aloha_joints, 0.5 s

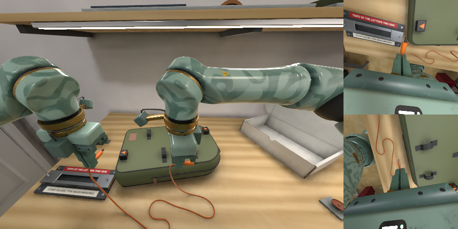R joints 124 17 -88 110 -106 110 -38, 413 -18 983, -1 1 -100, 100 10 0, 2. L joints 104 52 -65 127 -130 142 17, 410 217 984, 0 0 -100, -9 -100 0, 2. Torso joints 201. Base. Head 0 32. Camera 219 0 1255, 85 0 -53, 0 -100 0
[1.820, 0.913, -1.132, 2.216, -2.268, 2.475, 0.291, 0.02, 2.160, 0.305, -1.540, 1.922, -1.847, 1.921, -0.664, 0.02, 0.201, 0.000, 0.000, 0.000, 0.001, 0.558]

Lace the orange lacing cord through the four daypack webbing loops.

[1.801, 0.901, -1.104, 2.265, -2.257, 2.482, 0.780, 0.00, 2.147, 0.217, -1.650, 1.571, -1.869, 1.894, -0.965, 0.00, 0.201, 0.000, 0.000, 0.000, 0.001, 0.558]
